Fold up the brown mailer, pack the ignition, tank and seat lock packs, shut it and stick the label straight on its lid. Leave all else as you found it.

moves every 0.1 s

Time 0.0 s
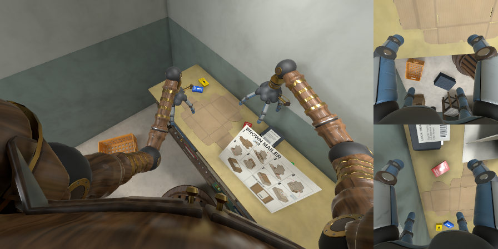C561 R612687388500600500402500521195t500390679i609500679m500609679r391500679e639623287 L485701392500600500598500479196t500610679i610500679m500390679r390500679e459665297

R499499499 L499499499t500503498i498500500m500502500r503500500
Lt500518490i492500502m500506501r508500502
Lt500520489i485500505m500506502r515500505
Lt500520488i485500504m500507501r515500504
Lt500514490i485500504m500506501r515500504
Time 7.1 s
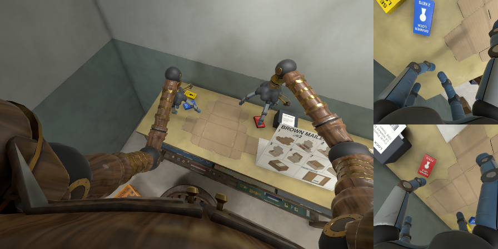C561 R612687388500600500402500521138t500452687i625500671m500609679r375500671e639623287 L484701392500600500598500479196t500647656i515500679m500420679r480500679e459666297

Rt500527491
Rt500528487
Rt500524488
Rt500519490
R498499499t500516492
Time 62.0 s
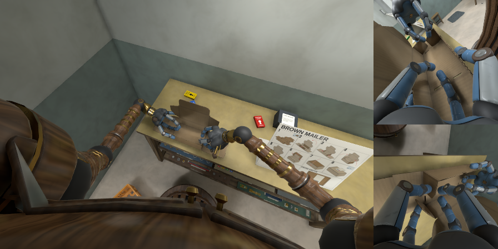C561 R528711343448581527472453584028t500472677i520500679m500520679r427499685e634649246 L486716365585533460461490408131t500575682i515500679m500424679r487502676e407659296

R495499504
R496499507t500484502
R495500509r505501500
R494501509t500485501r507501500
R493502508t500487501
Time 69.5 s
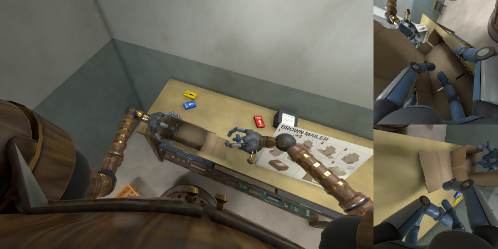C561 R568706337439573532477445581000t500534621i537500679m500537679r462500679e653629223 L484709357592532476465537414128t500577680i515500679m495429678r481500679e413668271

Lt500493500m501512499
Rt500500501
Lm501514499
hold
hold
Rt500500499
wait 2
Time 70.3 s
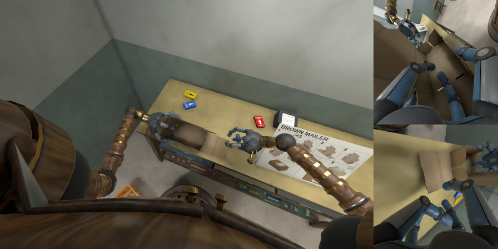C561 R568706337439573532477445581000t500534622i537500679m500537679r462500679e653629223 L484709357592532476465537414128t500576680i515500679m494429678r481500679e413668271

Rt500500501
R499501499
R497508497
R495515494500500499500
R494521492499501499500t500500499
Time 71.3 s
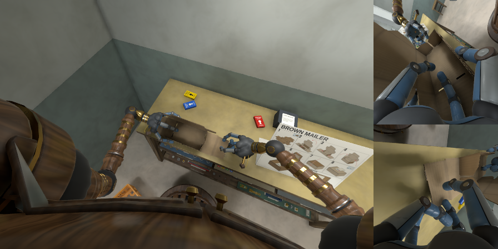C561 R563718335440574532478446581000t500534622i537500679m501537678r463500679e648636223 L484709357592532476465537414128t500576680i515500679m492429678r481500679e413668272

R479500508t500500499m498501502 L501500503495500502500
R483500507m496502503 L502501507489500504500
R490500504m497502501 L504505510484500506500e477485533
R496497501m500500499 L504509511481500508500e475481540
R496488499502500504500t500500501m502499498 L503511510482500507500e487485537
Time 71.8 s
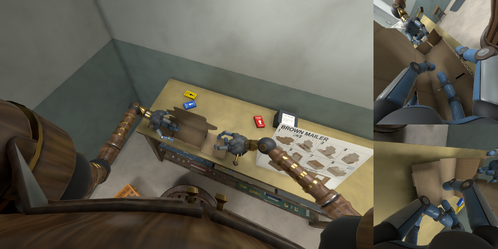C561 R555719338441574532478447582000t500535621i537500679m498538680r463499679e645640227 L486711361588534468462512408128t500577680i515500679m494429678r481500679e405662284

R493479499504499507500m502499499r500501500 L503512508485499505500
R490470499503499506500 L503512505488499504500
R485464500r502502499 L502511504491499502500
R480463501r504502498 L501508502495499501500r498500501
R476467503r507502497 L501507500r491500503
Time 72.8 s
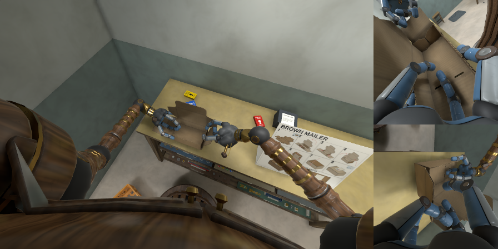C561 R532692343436569534481443580000t500535622i537500679m500537679r461495679e639645236 L486715366586533461463490408129t500581680i515500679m499432678r486501677e404658297

R474498509501499503500r505510500
R480501505t500498505r507510500
Rt500496511r509510499
Rt500498506r508508497
Rt500500499r504505497 Lr491500503
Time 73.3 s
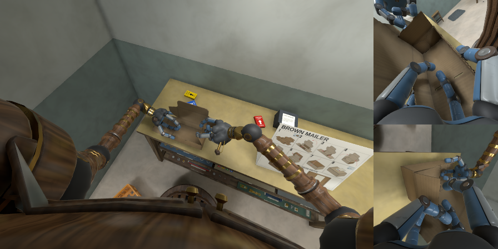C561 R525692345434567534482442580000t500533627i537500679m500537679r467504679e636648239 L487716365586535462463490408130t500579680i515500679m496430678r486500677e405658296

Rt500501495r500501498 Lr491500502
R500500500t500501496r493494500 Lr492500502
R495502504r490490502
R490505508501499500500r487490503 Lr491499503
R487506509r489490504 Lr490499504
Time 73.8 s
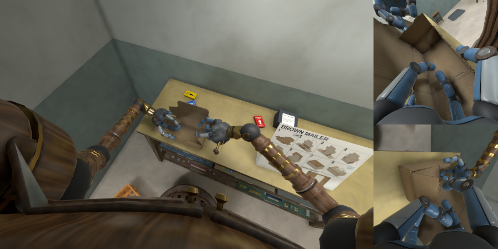C561 R523693347434567534481441579000t500534622i537500679m500537679r462497677e634649241 L486716366586535462463490408130t500579680i515500679m495430678r487500676e404658296

R488507508500499500500t500500501r493495503
R493510505t500500499r499503502
R498513502t500500499r504510502
R503511499500500500500r506510501
R507507497499500499500r507510500
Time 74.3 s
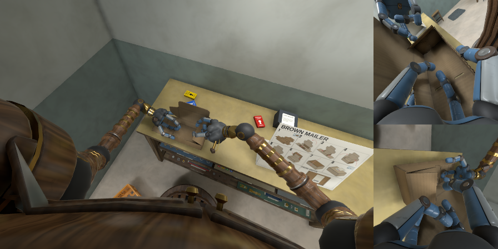C561 R521698349434567533480442579000t500534621i537500679m500537679r464500679e632651244 L487716365586535462463490408130t500579680i515500679m495429678r487500677e404658296

R508505496499500498500r504509500
R507505496499500497500r498505500
R507504496499501496500t500500501r491497501
R508503496498501495500r493490500
R508502496498500495500r492490501
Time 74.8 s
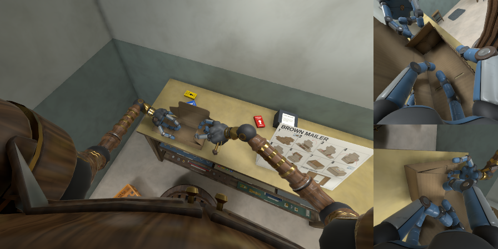C561 R525700347438572532478445580000t500534622i537500679m500537679r466504678e633650243 L487716365586535462463490408130t500579680i515500679m495429678r487500677e404658296

R507502497497500495500r490490501
R506504497497501493500i500499500r495496501
R505506497496501491500r501501501
R504507498496501490500i500498500r504504501e493503513
R502508499496501490500r504503500
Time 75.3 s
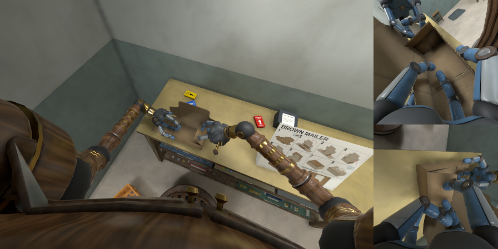C561 R529703346449581528472453584000t500534622i537500679m500537679r460498679e633649247 L486716365586535462463490408130t500579680i515500679m495429678r487500677e404658296

R498511500496501491500i500498500
R495513501496501490500t500500499
R495511502496501488500
R495508501496501487500i500497501
R496508501495501487500
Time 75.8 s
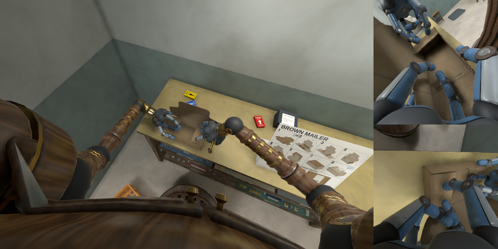C561 R528708346466591522465466587000t500534621i536500677m500537679r462499679e627651259 L487716366586535462463490408130t500579680i515500679m495429678r487500677e405658296

R497511502495502486500i501497503
R499515503495502485500t500500501i500497502
R500519503496502485500i499496502
R498517502496501486500i500497502
R499510499496501487500i501498503
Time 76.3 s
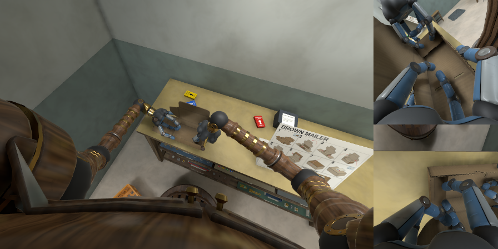C561 R528714346488598513461483591000t500534622i535499678m500537679r462499679e617652273 L487716365586535462463490408131t500579680i515500679m495429678r487500677e405658295

R502510498497501488500i503499503
R505512497498501490500i503500501
R505508498499500494500i502501499
Ri503501499
Ri503500499
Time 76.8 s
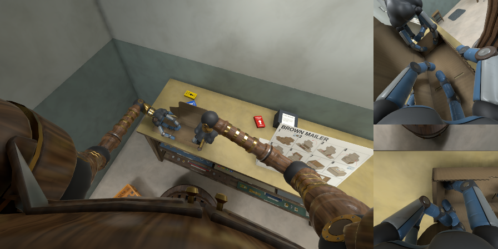C561 R530718346501600509461492592000t500534622i539501680m500537679r462499679e613652279 L487716365586535462463490408131t500579680i515500679m495429678r487500677e405658295

R500501499500500500500t500500499i502498498
Ri500497498
Ri492497500m498494501r506501501
Ri494498501
Rr506500501
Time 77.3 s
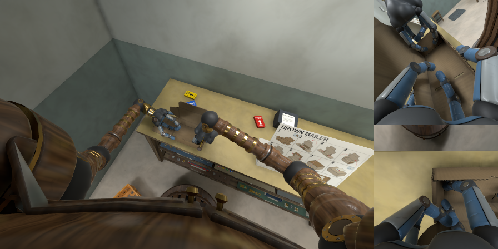C561 R529718346501600509461492592000t500534621i536500679m499535680r466500680e613652279 L487716365586535462463490408131t500579680i515500679m495429678r487500677e405658295

Rt500500501i498498500m499496500r506500500
R501500499i498498501r506500500
Ri498498501m498497500r506500500
Ri498498501m498498500r506500500
hold
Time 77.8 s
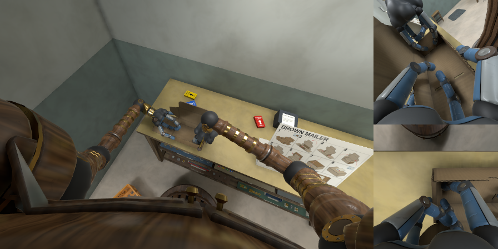C561 R529718346501600509461492592000t500534622i534498681m498533681r474500681e613652279 L487716365586535462463490408131t500579680i515500679m495429678r487500677e405658295

hold
hold
hold
R501500499501500502500 L500498496t500478498i518500502m504512500r469500504
R502500499502500504500 L499493496t500481498i548500500m505508500r438500499
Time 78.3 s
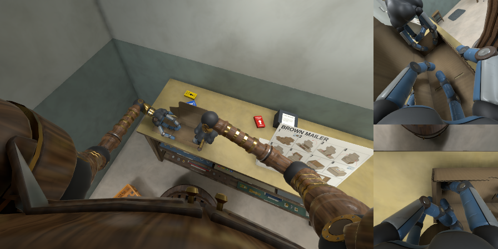C561 R529718346500600509461492592000t500534622i533498681m498533681r476500681e613652278 L487716365586535462463490408130t500578680i518500679m494429679r485499676e405659295

R502500498502499505500 L496489497t500485498i545500500m506504500r432501497
R501499498502499505500 L492490500497500497500t500492499i541500499m507499500r427502493
R500499499502499505500 L482492505t500499499i532500498m508493500r435501492
R500500500502499504500 L473492509t500512501i527500499m506485500r439500491
R500500500501500503500 L469490510t500518500i519500499m503482499r444499492e487490511
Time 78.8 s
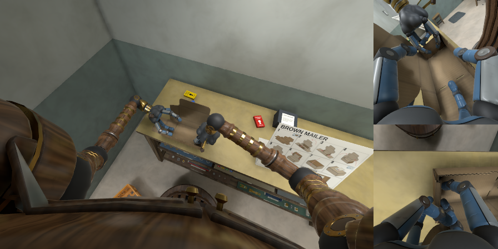C561 R529718346491599513461484591000t500534622i534498681m498533682r477500680e617652272 L481707367586533461462490408138t500575679i579500679m503418679r432502674e401657295

R500499499500500501500 L468490510t500514500m501486499r449498492
R499501499499500497500 L463490512t500508500m497495500r452498490
R499503500498501494500 L460491513501501499500m496502500r460498490
R499505500497501493500 L465491509509505501500t500501500i501500500r469498491
R499507500497501493500 L475492501518509504500r477497493e482488502
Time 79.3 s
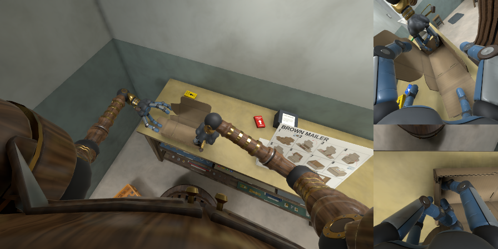C561 R529719346497599510461489591000t500535622i534498681m498533681r477500680e615652275 L464700372585534460460494409162t500590679i589500679m500409679r393501673e394651300

R500508499498500495500r506500500 L484492495523511505500r484497496e482492494
R501511498t500500506i497499500 L489493492524512506500m500501500r493498499e485495489
Rt500499507i497498500r506500499 L491492491525512506500r504499503e486497486
Rt500495513i496498500r506500499 L492492491525512506500r525501508e487498484
Rt500490519r506500499 L495493491524512506500r527501508e488499483
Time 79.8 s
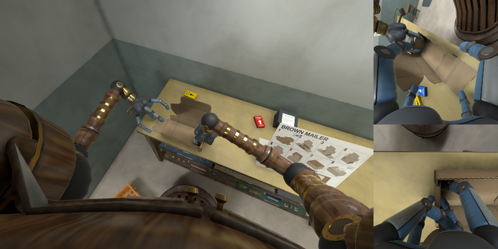C561 R529720346501600510460491591000t500538614i532498682m497533682r483500681e613652278 L457697370571561465440527424161t500590679i589500679m500410679r388499673e385649293

R501510500i496498500r506500499 L501493491524512506500r522501505
Rt500491522i495498500m499497500r506501499 L517495488523512505500
L532498486522512505500r505501501
L534499487517509504500
L526498491512506503500
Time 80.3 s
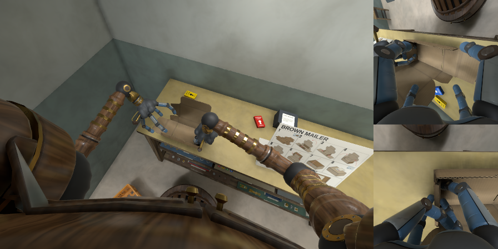C561 R530719346501600510460491591000t500537617i532497683m497532682r484499682e613652278 L466696364558579481423546455160t500589679i589500679m500410679r410500679e385652283

L514499496
L505500499502501500500
L501500499500500500500
Rt500496506m499498500
Rt500494509i495499499m499497500
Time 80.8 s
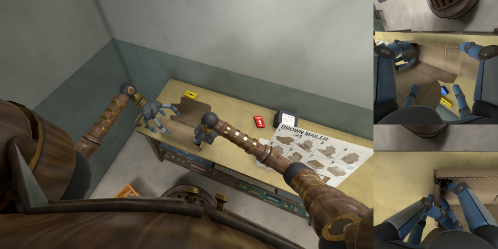C561 R530719346501600510460492591000t500536616i532497683m497532682r484499682e613652278 L470696363557581484422547459160t500589679i589500679m500410679r410500679e386653282

Rt500493511i495498499m499496500
Rt500493509i495498500
R501511500t500493509 L501500500
Rt500493511i495498499 L502500500
L502499500
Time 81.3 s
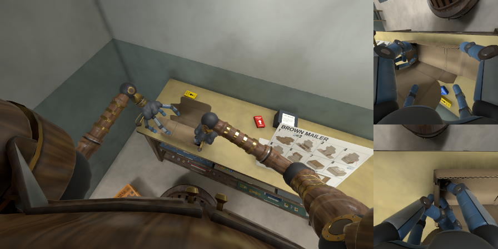C561 R530720346501600509460492591000t500533610i530497684m497529683r485498682e613652278 L470696363557581483422547459160t500589679i589500679m500410679r410500679e386653282

hold
hold
hold
Lt500506500i485500501m500515501r493500500
Lt500520495i487500502m500514502r485500497
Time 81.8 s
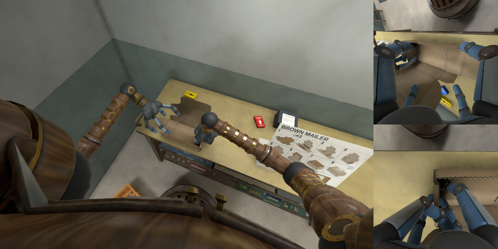C561 R530720346501600509460492591000t500532608i529497684m497529683r485498682e613652278 L470696363557581483422547459159t500591679i587500679m500413679r409500679e386653282

Lt500520494i494500503m500505503r485500496
Lt500516495i494500503m500506503r485500496
Lt500509498i494500503m500506503r485500495
Lt500506499i493500502m500507502r487500495
Lt500506499i492500502m500508502r489500496
